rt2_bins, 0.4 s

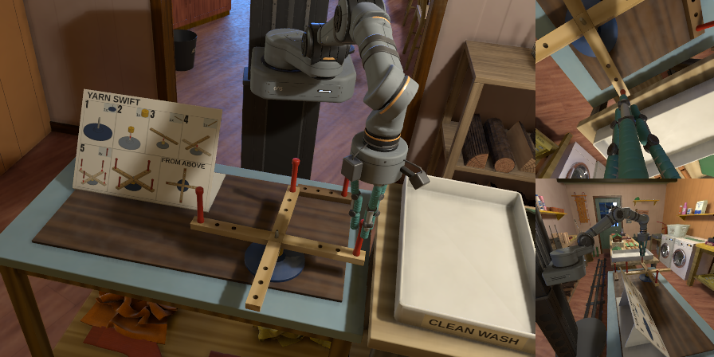R 669 145 156, 1 1 -100, -100 -4 -1, 21. Base. Camera 1429 -83 820, -81 3 -59, 0 100 6

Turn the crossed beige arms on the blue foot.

0 107 131 128 128 128 128 214 128 128 128
